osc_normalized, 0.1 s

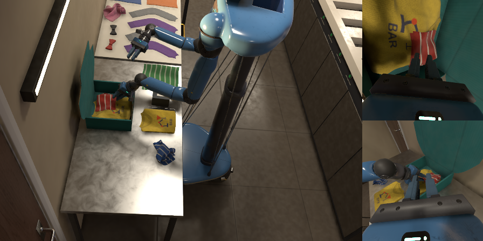R 525 1 274, 26 90 -34, 96 -28 0, 20. L 557 176 87, 63 16 -76, 74 18 65, 19. Base. Camera 53 1448 1653, 4 -62 -79, -96 -23 13

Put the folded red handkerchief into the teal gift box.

[0.000, 0.000, 0.000, 0.000, 0.000, 0.000, 0.57, -0.009, 0.000, 0.038, -0.001, 0.011, 0.000, 0.60, 0.000, 0.000, 0.000]
